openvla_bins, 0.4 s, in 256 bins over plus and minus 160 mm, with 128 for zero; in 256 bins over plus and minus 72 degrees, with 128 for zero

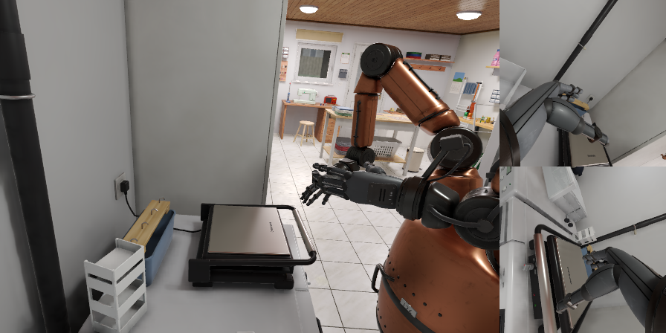R 218 118 962, -45 83 34, -71 -9 -70, 81, tips 13 -10 103, 18 89 104, 3 90 105, -11 90 102. L 169 2 531, -17 -31 94, 99 -6 16, 81, tips 13 10 103, 18 -89 104, 3 -89 105, -11 -90 102. Camera 630, 8 -94 -33

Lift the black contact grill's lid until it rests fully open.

131 115 143 92 153 146 255 128 128 128 128 128 128 128 128 128 128 128 128 128 128 128 128 128 128 255 128 128 128 128 128 128 128 128 128 128 128 128
